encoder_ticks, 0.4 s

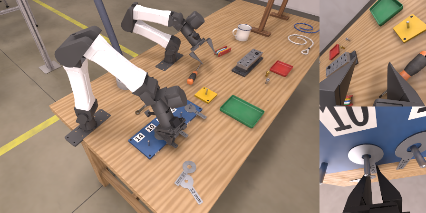R joints 27 5 127 18 107 28, 386 -167 18, 56 -5 -83, 9 100 0, 17. L joints -23 -68 163 34 72 113, 287 298 114, 80 0 -60, -48 -60 -64, 75. Camera 631 -569 706, -41 55 -72, 80 60 0
2358,2103,3495,2256,3269,2363,17,1782,1274,3903,2437,2863,3329,75

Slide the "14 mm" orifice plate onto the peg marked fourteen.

2357,2081,3471,2308,3269,2363,7,1782,1274,3903,2437,2863,3329,75
